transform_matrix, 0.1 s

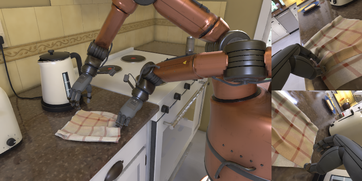R 273 -621 967, 1 -7 -100, 100 0 1, 44, tips 12 11 104, 18 67 105, 3 67 105, -11 68 102. L 258 -453 926, 3 -38 -92, -99 -13 2, 4, tips 14 -27 104, 13 -51 104, 6 -37 57, -8 -35 51. Camera 740 -80 1353, -76 -48 -43, -53 85 0
right matrix: 0.005 1.000 0.012 0.273 0.998 -0.004 -0.069 -0.621 -0.069 0.013 -0.998 0.967; gripper: 0.044; thumb: 0.012 0.011 0.104; index: 0.018 0.067 0.105; middle: 0.003 0.067 0.105; ring: -0.011 0.068 0.102
left matrix: 0.132 -0.991 0.029 0.258 -0.915 -0.133 -0.382 -0.453 0.382 0.024 -0.924 0.926; gripper: 0.004; thumb: 0.014 -0.027 0.104; index: 0.013 -0.051 0.104; middle: 0.006 -0.037 0.057; ring: -0.008 -0.035 0.051

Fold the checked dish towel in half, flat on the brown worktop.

right thumb: 0.012 0.010 0.104; middle: 0.003 0.068 0.105
left matrix: 0.132 -0.991 0.028 0.257 -0.915 -0.132 -0.381 -0.454 0.381 0.024 -0.924 0.926; gripper: 0.005; thumb: 0.013 -0.027 0.104; index: 0.013 -0.052 0.104; middle: 0.006 -0.037 0.059; ring: -0.008 -0.034 0.052
